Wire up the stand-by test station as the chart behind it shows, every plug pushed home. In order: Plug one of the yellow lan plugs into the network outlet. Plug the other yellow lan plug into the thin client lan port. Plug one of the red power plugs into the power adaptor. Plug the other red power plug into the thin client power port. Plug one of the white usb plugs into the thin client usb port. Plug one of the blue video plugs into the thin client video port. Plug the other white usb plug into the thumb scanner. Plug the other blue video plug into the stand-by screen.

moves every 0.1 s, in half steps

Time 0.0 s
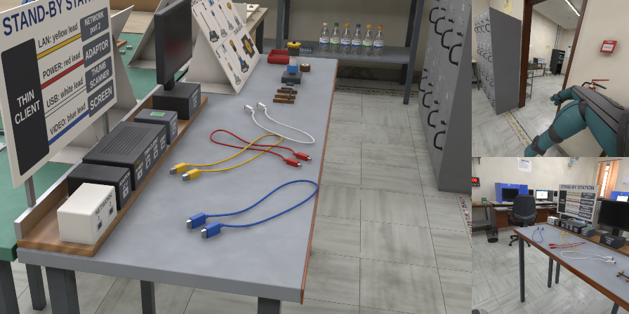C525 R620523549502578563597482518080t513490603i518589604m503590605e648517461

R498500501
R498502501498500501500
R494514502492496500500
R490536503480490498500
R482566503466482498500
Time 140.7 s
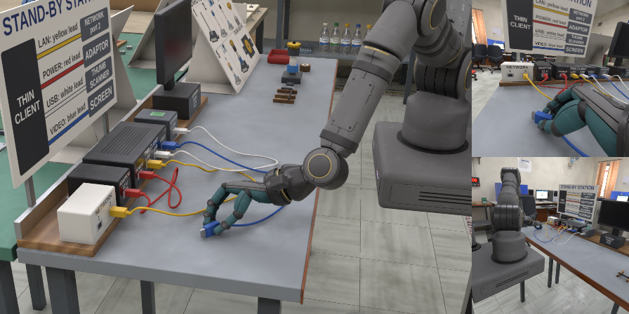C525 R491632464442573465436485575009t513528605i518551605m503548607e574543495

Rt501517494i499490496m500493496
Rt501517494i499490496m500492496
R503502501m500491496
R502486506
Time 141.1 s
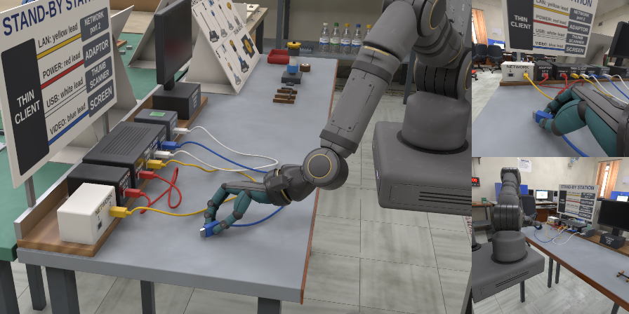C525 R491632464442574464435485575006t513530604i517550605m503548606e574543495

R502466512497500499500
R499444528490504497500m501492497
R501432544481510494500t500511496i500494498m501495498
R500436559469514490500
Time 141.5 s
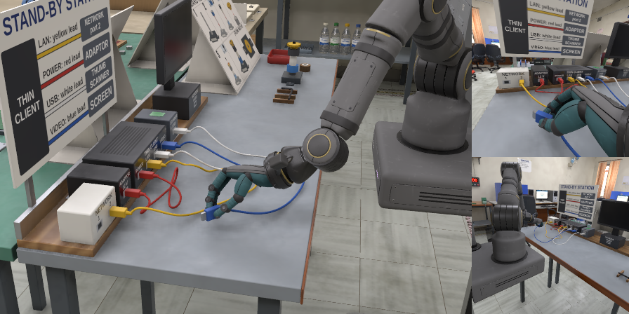C525 R492625467443573462437491577006t513530604i517550605m503547606e576538499

R502442570460520489500
R500450577455522487500
R502456582453522487500
R501464587453522487500
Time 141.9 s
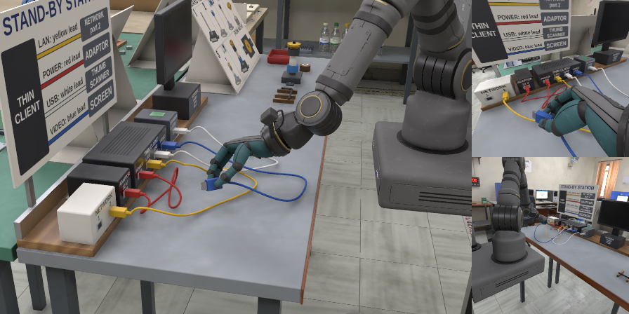C525 R492617479443566452446514583006t513530604i517550605m503547606e579529510

R503468590452522485500
R502472595452522485500
R502476601452524485500
R502480606452524485500
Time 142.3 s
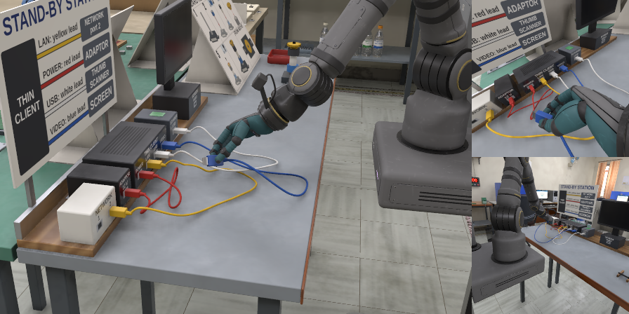C525 R492612493441557443458539582006t513530604i517550605m503547606e583523520

R503482607455522487500
R502486601457520488500
R502490593462518488500
R503496586466516489500e508492557
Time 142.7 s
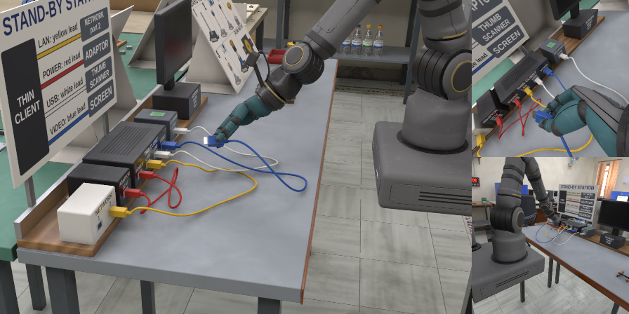C525 R492609508438547438470559575006t513530604i517550605m503547606e587520528

R503498578471514489500e502496565
R503500573476512492500e501498572
R501496568476512494500e503500573
R500496566479510495500e505502573
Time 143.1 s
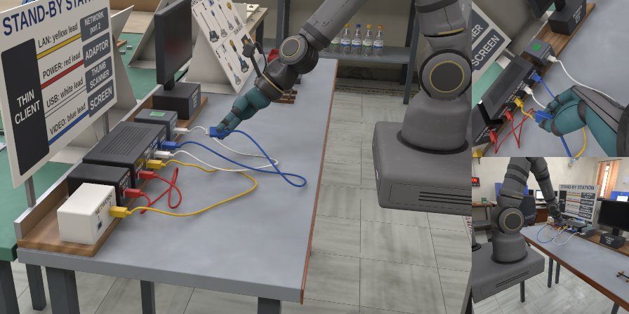C525 R493609518435541436478570567006t513530604i517550605m503547606e587520538

R501496574475512494500e508506580
R502498589469514492500e512512591
R502496606465516491500e517518600
R502496625460520489500
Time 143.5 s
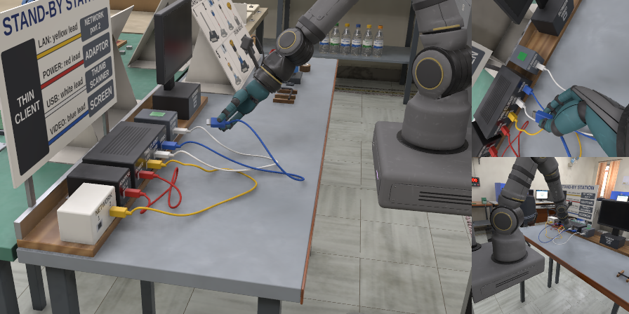C525 R493609531432534435486581557006t513530604i517550605m503547606e588521551

R502498635455522488500
R504502641453522487500
R504506641453522487500
R503510639453522487500
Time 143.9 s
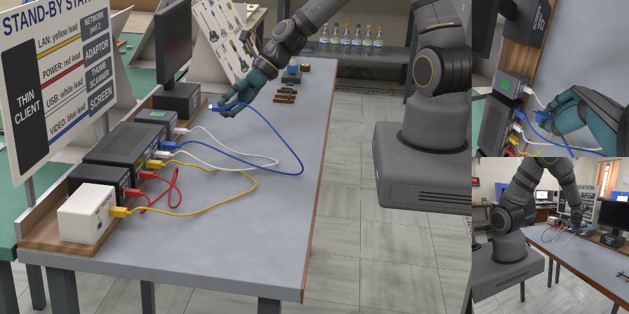C525 R493609553427523436498593536006t513530604i517550605m503547606e591525564

R505514637453522487500t499512496
R505518637453522487500t499514495i500493498m500494497
R505520637455522487500t500516494i500492497m500493497
R503526639462518490500i500491497
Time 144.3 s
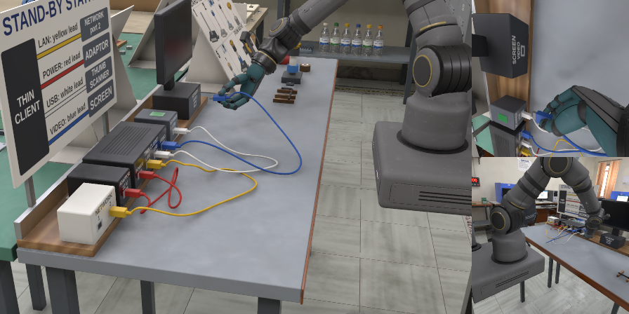C525 R493611574421513440507599511006t513530604i517549605m503547606e590532575

R501532638471514491500
R497542628
R492548613e477574555
R484552586
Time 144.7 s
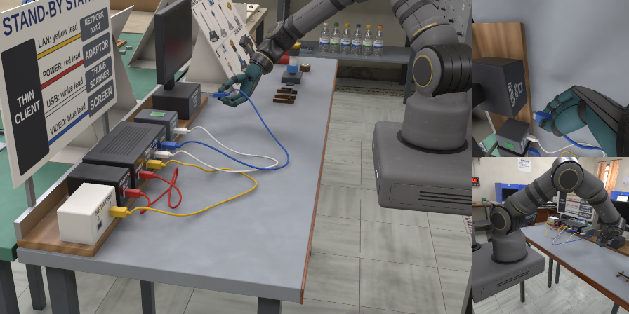C525 R493617593419509443510599501006t513530604i518549605m503547606e587542584

R481550560500502500500
R484536533
R490520514
Rt500514495i500493498
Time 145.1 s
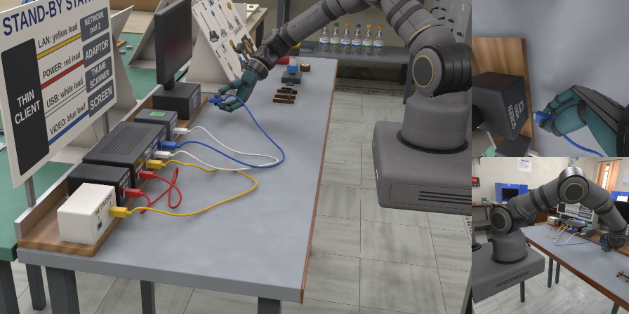C525 R490623599418509443510599501006t513530604i518549605m503547606e584550588

R498502501t500511496i500495498m501494497
hold
hold
hold
R498500501
